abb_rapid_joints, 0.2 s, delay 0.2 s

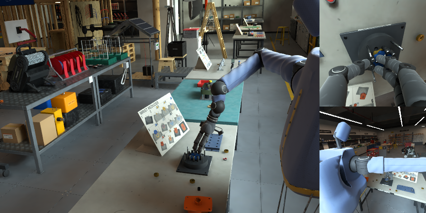R joints 90 74 -110 135 -53 -26 63, 572 -326 83, 36 19 -91, 15 96 26, 13, tips 0 -19 177, 15 18 178, -15 15 177. Torso joints 772. Base. Camera 282 1134 871, 31 -89 -33, -95 -31 -5
MoveAbsJ [90.2,73.6,-110.5,135.5,-53.2,-25.8,63.4], vmax, fine, tool0;
g_MoveTo 12.6;
Set_thumb [0.0,-18.5,176.9];
Set_index [15.2,17.9,178.1];
Set_middle [-15.2,15.4,177.2];
Set_torso [771.8];
Set_base [0.0,0.0,0.0];

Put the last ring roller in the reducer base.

MoveAbsJ [90.9,73.8,-109.9,135.9,-54.3,-25.1,64.2], vmax, fine, tool0;
g_MoveTo 13.5;
Set_thumb [0.0,-18.4,176.9];
Set_index [15.2,17.0,178.2];
Set_middle [-15.2,16.6,177.3];
